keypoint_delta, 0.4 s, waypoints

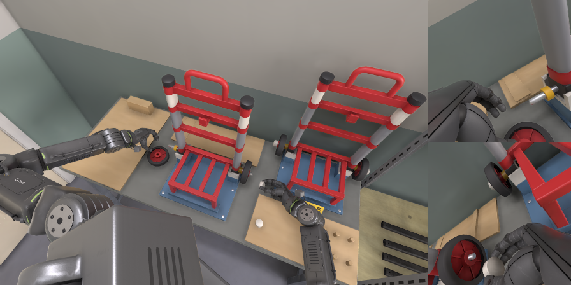R 189 811 355, -91 22 36, 42 48 77, 20, tips 13 21 104, 20 55 105, 5 54 105, -9 35 47, -18 35 42. L -254 785 529, 28 96 2, -31 11 -94, 39, tips 12 -14 104, 20 -65 106, 5 -65 105, -8 -33 55, -18 -33 50. Base. Camera 890, 0 83 56, 100 0 0

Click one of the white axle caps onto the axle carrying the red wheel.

R496539520510434530493425506t500513497i499494498m500494498r500501499l500500500 L518527505459501480469514487t500500500i500501500r500499499l500500500 B500500500
